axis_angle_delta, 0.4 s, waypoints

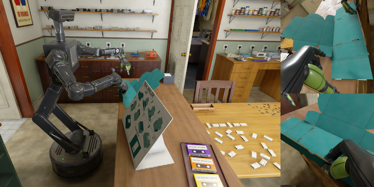R 468 -117 922, -30 43 -85, 90 43 -11, 0, tips 16 39 124, 20 52 125, 4 51 124, -13 47 121, -28 50 109. L 507 203 968, -1 -9 -100, -60 80 -7, 72, tips 15 12 123, 15 -105 123, 6 -43 74, -10 -40 66, -22 -39 60. Base. Camera 503 -1401 1538, 9 89 -44, 100 -8 3

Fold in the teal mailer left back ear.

right position: 0.0 -0.1 -0.5; rotation: -0.91 0.35 -0.24 0.4; thumb: 0.1 3.2 -1.7; index: -0.1 -2.1 -1.1; middle: 0.0 -0.2 -0.1; ring: 0.1 -0.5 -0.3; little: 0.0 0.0 0.0
left position: 6.7 -0.4 -2.9; rotation: -0.20 0.21 0.96 14.0; gripper: 7.1; thumb: 0.1 0.0 0.0; index: 0.0 0.0 0.0; middle: 0.0 0.0 0.0; ring: 0.0 0.0 0.0; little: 0.0 0.0 0.0
base: 0.0 0.0 0.0
